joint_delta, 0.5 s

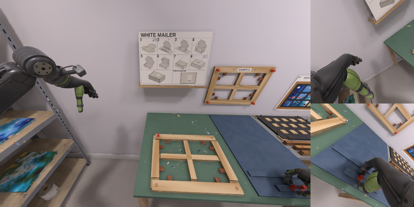R joints 93 107 -116 92 105 -33 -26, 323 -600 36, -1 0 -100, 100 0 -1, 26, tips 15 27 124, 23 68 125, 6 68 125, -10 40 66, -22 39 60. L joints 92 63 -59 102 75 -92 34, 502 329 338, 1 0 -100, -100 0 -1, 96, tips 15 12 123, 21 -106 124, 4 -106 125, -13 -107 122, -28 -104 102. Torso joints 401. Base. Camera 110 3 591, 84 4 -54, 5 -100 0

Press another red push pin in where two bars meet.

R500500500500500500500487t499507500i500494500m500491500r500500500l500501500 B500500500
